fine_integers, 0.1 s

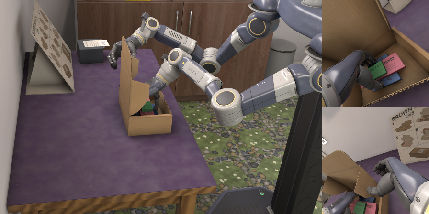R 612 -260 168, 13 90 -42, 99 -14 0, 50, tips 15 10 124, 22 75 125, 4 75 125, -13 75 121, -27 78 109. L 547 -124 39, 1 -1 -100, -100 0 -1, 67, tips 15 -6 124, 21 -88 125, 4 -88 125, -13 -88 121, -28 -90 109. Base. Camera 859 1230 876, -23 -83 -51, -97 23 7
61237,-26046,16776,-16449,-14261,-10570,4979,1524,998,12392,2154,7498,12500,376,7457,12487,-1265,7485,12142,-2691,7764,10897,54716,-12418,3869,-22161,22267,-124,6683,1506,-586,12423,2062,-8772,12535,411,-8766,12529,-1272,-8831,12147,-2775,-9031,10884,0,0,0

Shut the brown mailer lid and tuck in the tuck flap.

61221,-29594,17063,-17194,-13760,-10958,4108,1518,1876,12393,2156,7466,12504,405,7516,12482,-1263,7520,12134,-2748,7708,10881,54556,-12424,4792,-22159,22267,-120,6731,1520,-613,12421,2058,-8735,12534,414,-8768,12532,-1293,-8809,12146,-2771,-9048,10915,-2,-1,2
